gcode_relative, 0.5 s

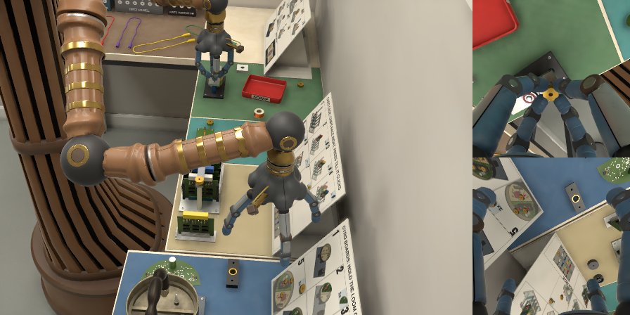R 445 -679 1013, 0 0 -100, 0 100 0, 195, tips 0 -110 179, 109 0 179, 0 109 179, -109 0 179. L 458 141 898, 0 0 -100, -7 -100 0, 19, tips 0 18 179, 19 0 179, 0 -21 179, -20 0 178. Base. Camera 143 -1465 1973, 19 72 -67, 98 -21 5

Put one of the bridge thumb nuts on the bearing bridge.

T2 G91 G1 X0.0 Y-0.1 Z-10.3 A0.0 B0.0 C0.0 S3.6
